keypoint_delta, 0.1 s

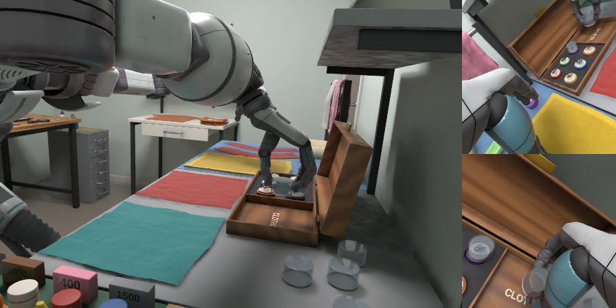R 134 213 714, -1 100 0, 96 1 -27, 42, tips 21 25 153, 30 87 155, 6 88 154. L 87 130 1217, 0 100 0, -74 0 68, 119, tips 22 14 152, 30 -130 154, 6 -130 154. Camera 1096, 1 22 98, 100 -6 0

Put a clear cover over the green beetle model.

R516499540514500495486500505t501509499i500494499m500497499 L500499500500500500500499500
